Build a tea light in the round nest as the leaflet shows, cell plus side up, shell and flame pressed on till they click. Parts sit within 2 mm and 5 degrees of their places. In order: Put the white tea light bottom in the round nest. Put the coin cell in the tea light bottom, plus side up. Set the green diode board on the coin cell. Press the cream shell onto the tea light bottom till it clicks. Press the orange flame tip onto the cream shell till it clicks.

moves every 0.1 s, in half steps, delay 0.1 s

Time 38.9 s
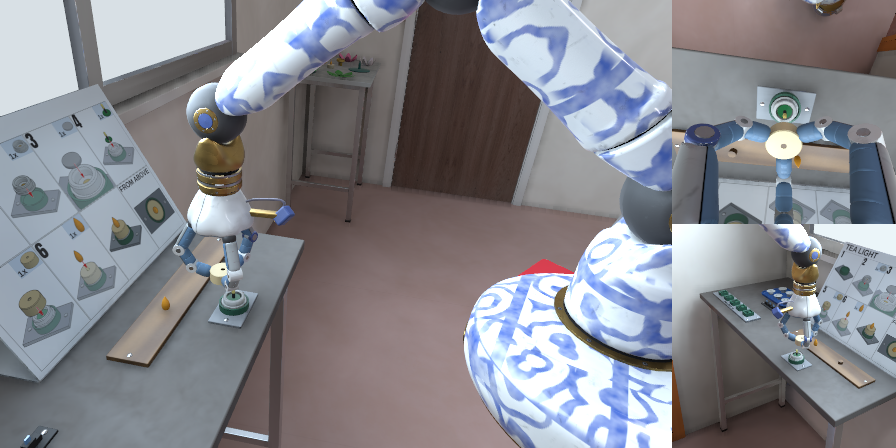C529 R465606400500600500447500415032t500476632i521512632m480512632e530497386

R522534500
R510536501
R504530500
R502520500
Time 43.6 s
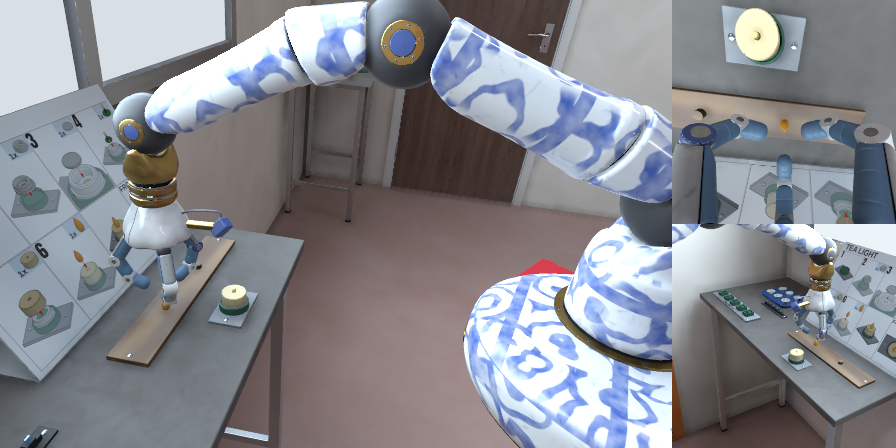C529 R445609395500600500447500415040t500472632i525514632m476514633e519515382

R498542500
R500530500
R500516500
hold
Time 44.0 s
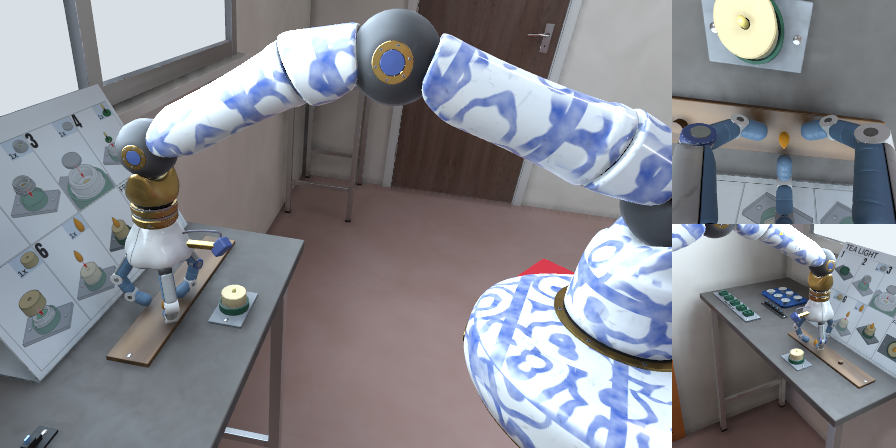C529 R444618395500600500447500415040t500472632i525514632m476514633e517521383

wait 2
Rt500505500i496498500m504497500
hold
Rt500505500i496498500m504497500
Rt500503500i496497500m505497500
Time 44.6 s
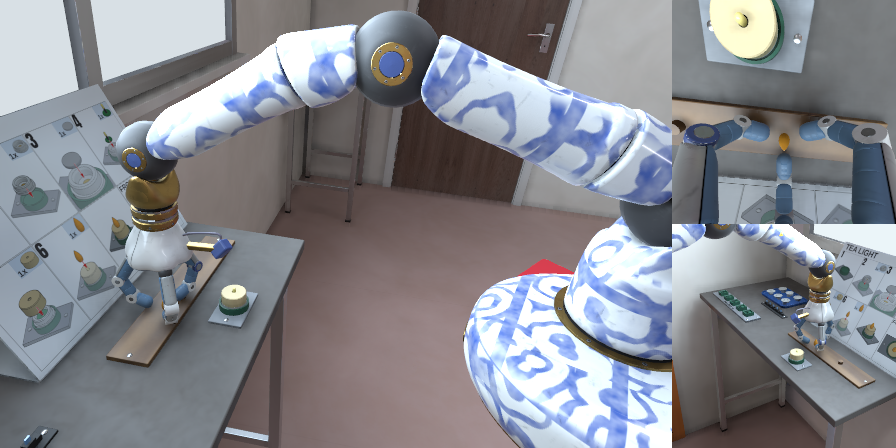C529 R444618395500600500447500415034t500475632i522513633m478513633e517521383

Ri496497500m505497500
Rt500502500i496497500m505497500
Rt500503500i496498500m505497500
Rt500504500i496498500m505497500
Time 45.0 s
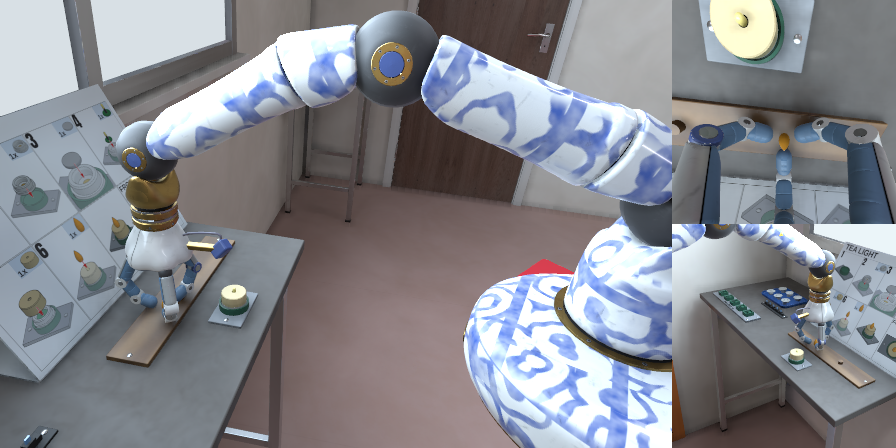C529 R444618395500600500447500415023t500479632i517510633m484509633e517521383

Rt500504500i496498500m505497500
Rt500504500i496498500m505497500
Rt500504500i496498500m505497499
Rt500504500i496498500m505497499
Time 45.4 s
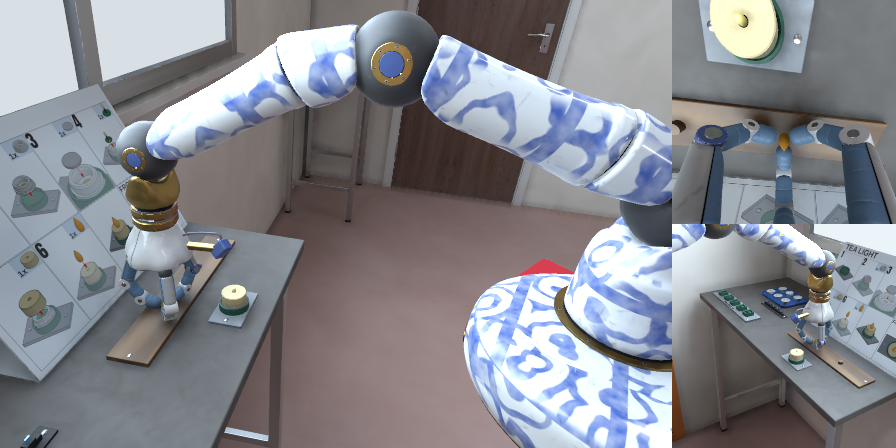C529 R444618395500600500447500415014t500483633i513508633m489506633e517521383

Rt500504500i496497500m501500500
Rt500505500i500500499
Rt500501499i497498498m504498498
Rt500504496i492496494m509495493
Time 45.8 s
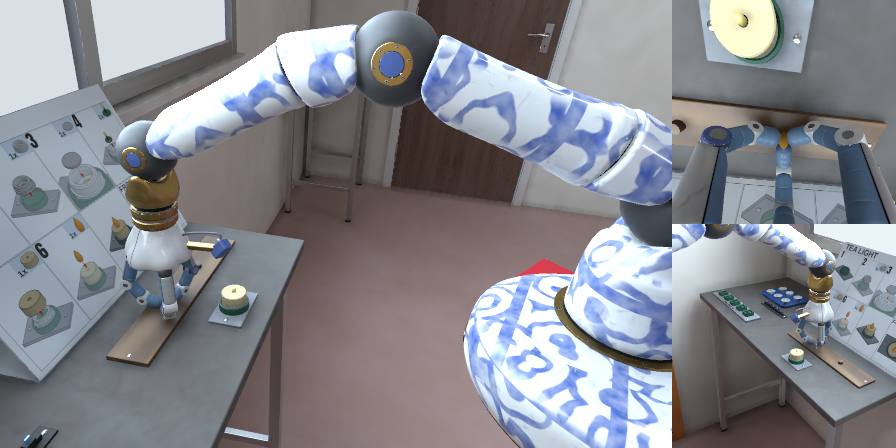C529 R444618395500600500447500415008t500487633i511506633m491505634e517521383

Rt500505495i489494492m512493491
hold
R502488502
R502464502
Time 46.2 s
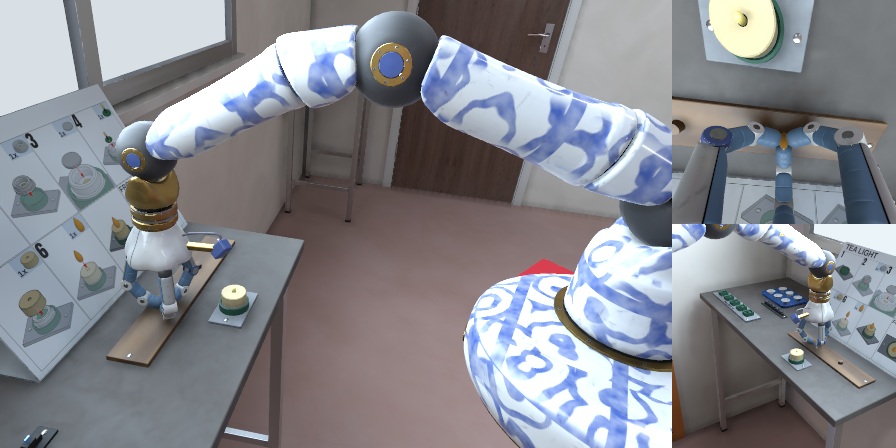C529 R444618395500600500447500415006t500488632i510506632m492504632e517521383

R516444505t500506496i490494492m511494491
R543432510
R570440516t500507496i489494492m512494491
R588466519t500508495i488493491m512493490
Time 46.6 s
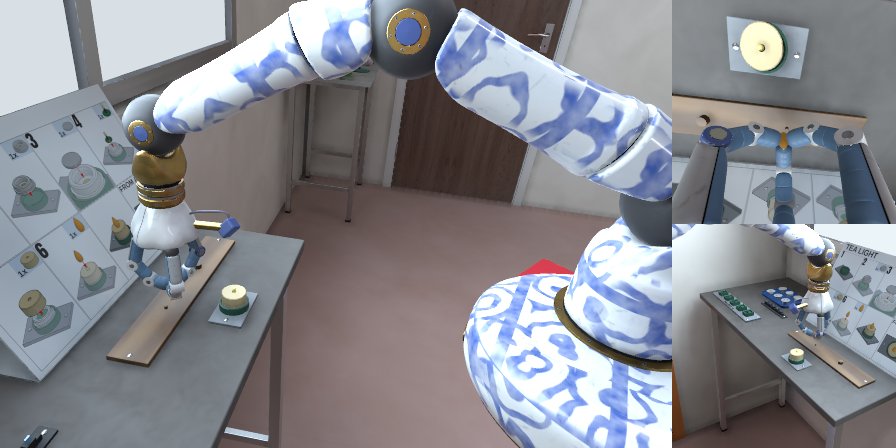C529 R450606397499600500447500415005t500488631i510506632m493504632e524505384

R584494519i487493491m513493490
R561508513
R535510509
R514506503m513493489
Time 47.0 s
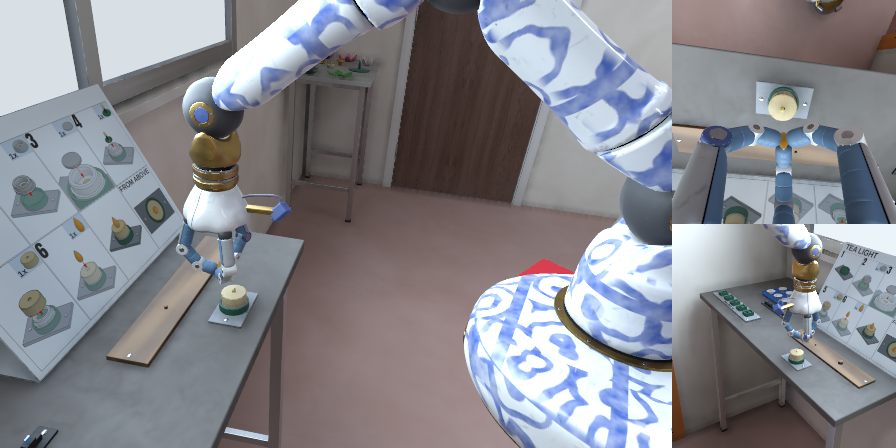C529 R465604400499600500447499415005t500488632i510506632m493504632e531496385

hold
hold
hold
R508514499t500510493i485492488m515492487
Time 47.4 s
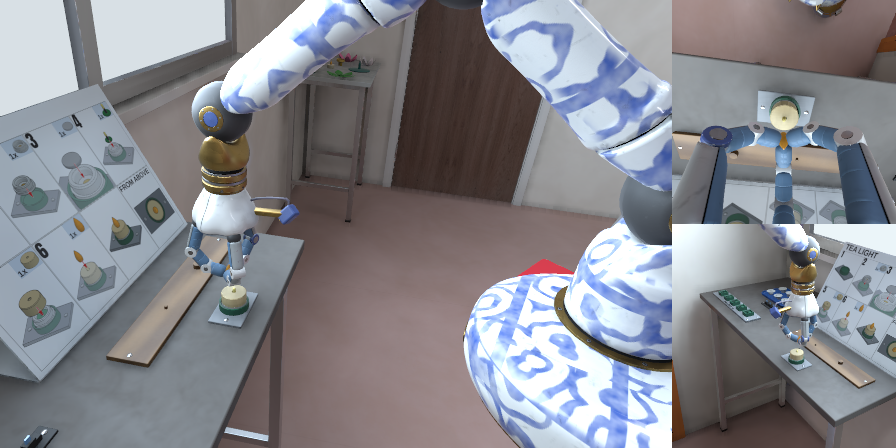C529 R467605400500600500447500415005t500488632i510506632m493504632e531495386

R514528499t500514490i480489482m520489481
R510530499t500514489i480489481m520489479
R504524500
R500518500
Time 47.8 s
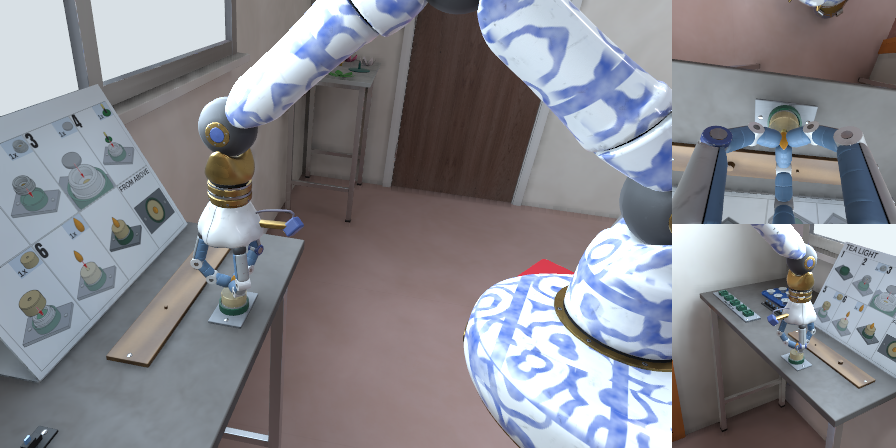C529 R469611400500600500447500415005t500488631i510506632m493504632e530497386

R500516500
R500514500
R502516500
R502520500
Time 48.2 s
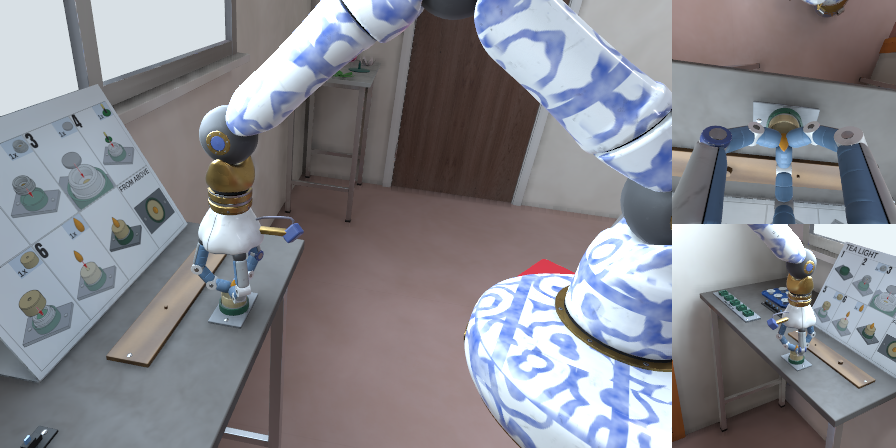C529 R468612400500600500447500415005t500488631i510506632m493504631e530498386

R502522500t500514491m520488482
R502522500
hold
R502514500
R502508500
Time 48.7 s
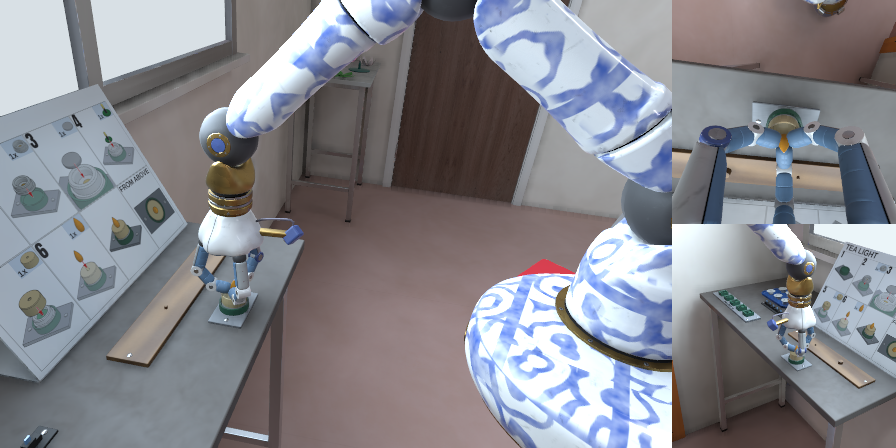C529 R468613400499600500447500415005t500488630i510506631m493504631e529498387

R502502500
R502496500
R502496500
hold
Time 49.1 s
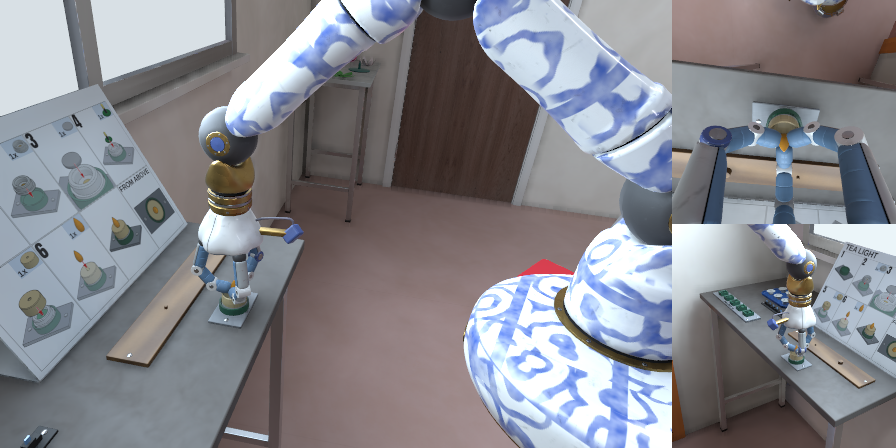C529 R468612400500600500447500415005t500488631i510506632m493504631e530498387

Rt500515489i479488480m520488480
hold
Rt500511492i483490486m516490486
R500498502t500504498i494496496m506496496
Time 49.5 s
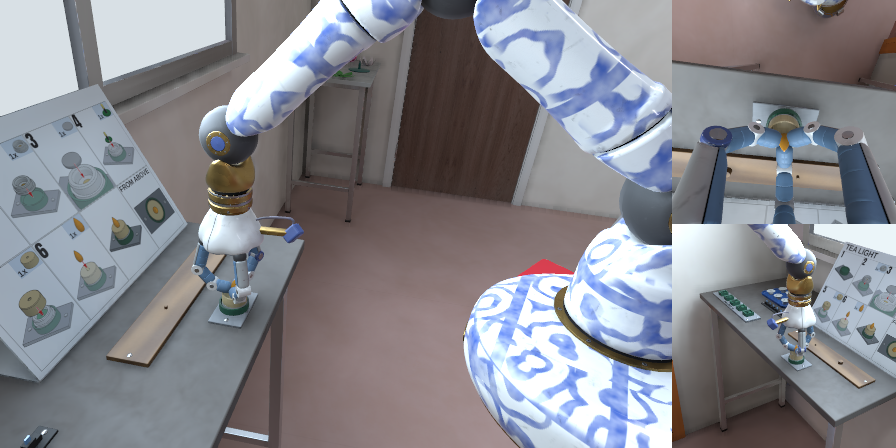C529 R469612400500600500447500415005t500488631i510506632m494504632e530498386

R500496502t500499500i501500500m500500501
R500494500t500498500m499500500
R500490498t500498500i501501500m498501500
R502470498t500498499i501501499m498501499
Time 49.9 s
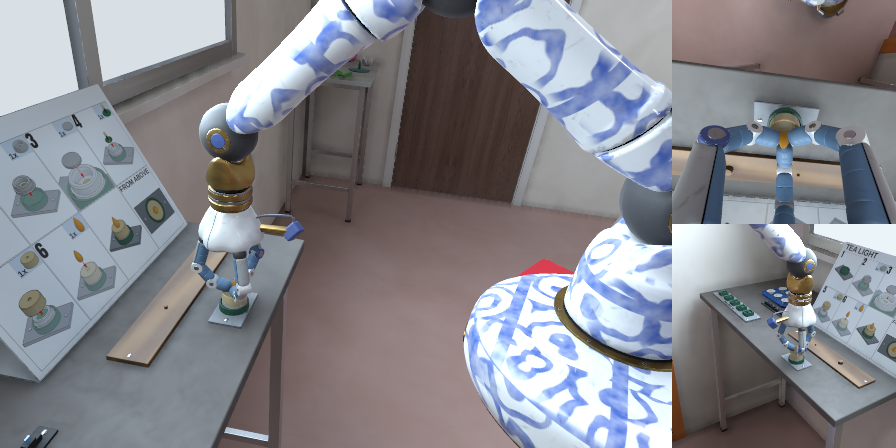C529 R469611400500600500447500415009t500486631i512507633m492505632e530497386

R508446499t500495500i505503499m493504499
R518422499t500489501i510505499m487507500
R530410496t500485501i513507500m483509500
R542412493t500485506i515509506m483510506
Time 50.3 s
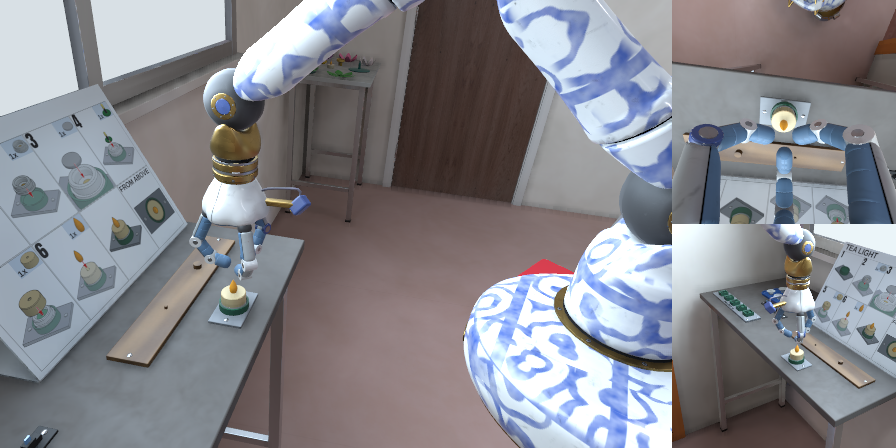C529 R471598399500600500447500415025t500478632i518511632m484510632e535491385

R546422492t500484512i516509512m483510512
R538444495t500481513i516509513m483510514
R526466496t500480509i516509509m484509509
R512484497t500483503i515509504m485508504
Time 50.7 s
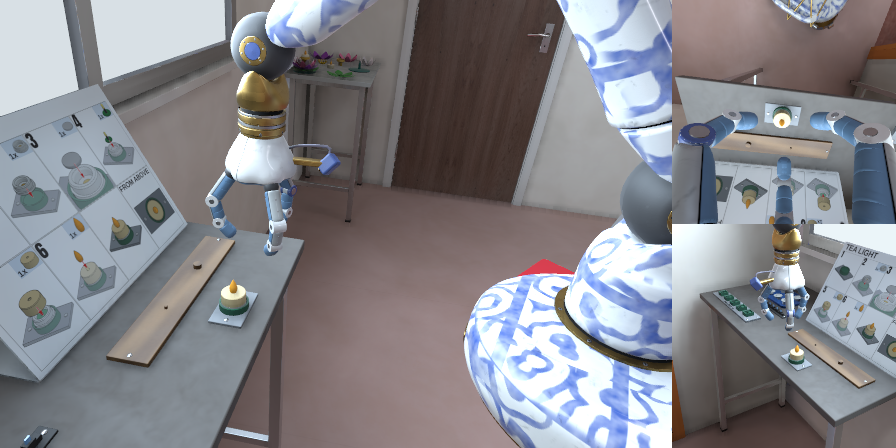C529 R480583398499600500447500415072t500455645i538522645m462522645e547479382

Rt500484501i515509501m485508501
Rt500482500i516509500m484509500
Rt500481499i516509499m484509499
Rt500482499i516509499m484509499
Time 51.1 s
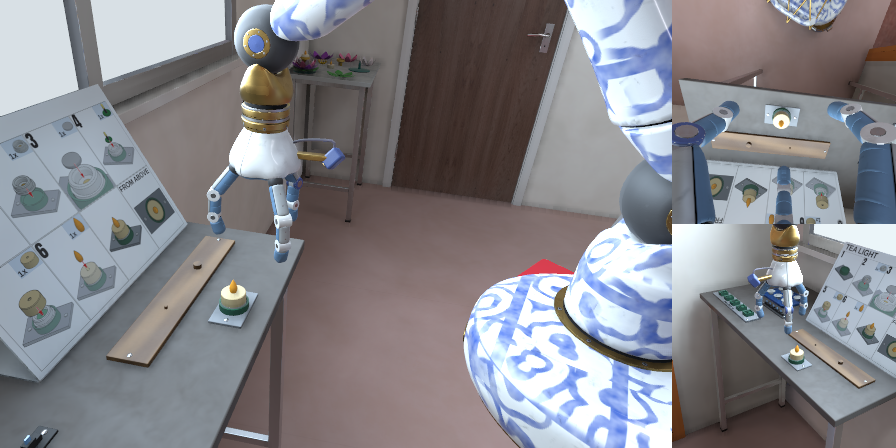C529 R481582398500600500447500415116t500433647i557533647m443532647e549478382

Rt500488499i512507499m488507499
Ri507504500m493504500
Rt500499500
hold
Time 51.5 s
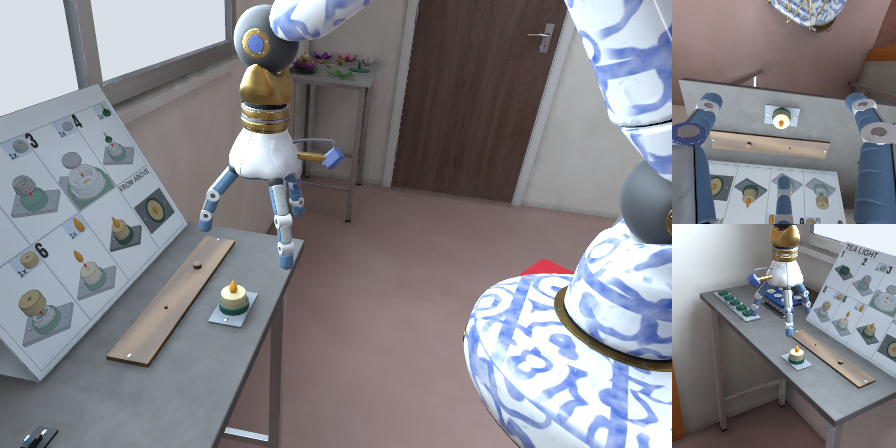C529 R481582398500600500447500415142t500418646i572541646m429541646e549478382

hold
hold
hold
hold
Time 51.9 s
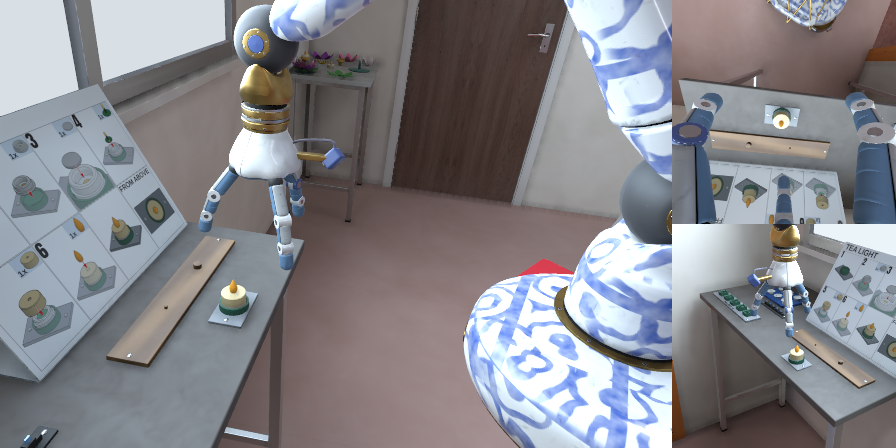C529 R481582398500600500447500415142t500418646i571541647m429541647e549478382

hold
hold
hold
hold
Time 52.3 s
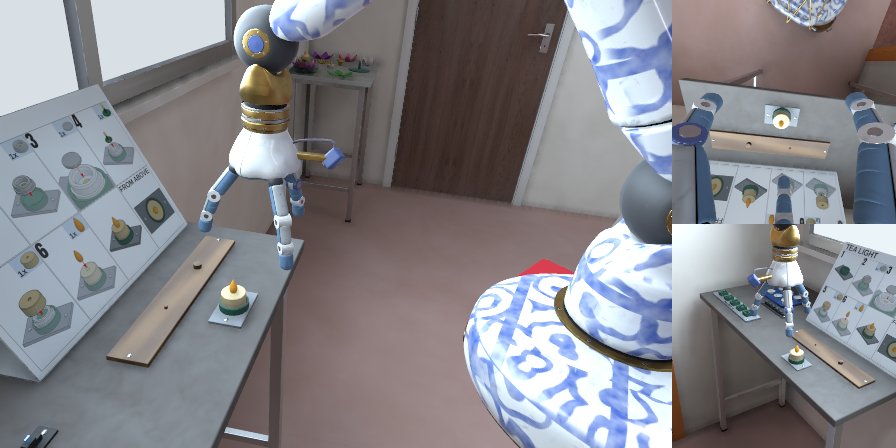C529 R481582398500600500447500415142t500418646i571541647m429541647e549478382

done
